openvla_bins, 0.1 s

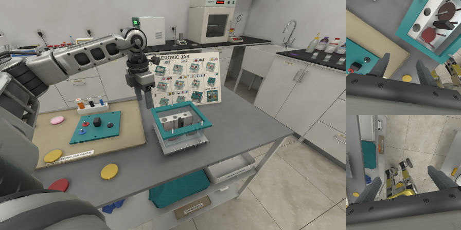R 361 47 90, 0 78 62, 68 45 -58, 110. L -111 -53 504, 0 78 62, 64 47 -60, 63. Base. Camera 452, 0 -78 -62

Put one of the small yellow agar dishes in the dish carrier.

128 128 128 128 128 128 255 128 128 128 128 128 128 145 128 128 137
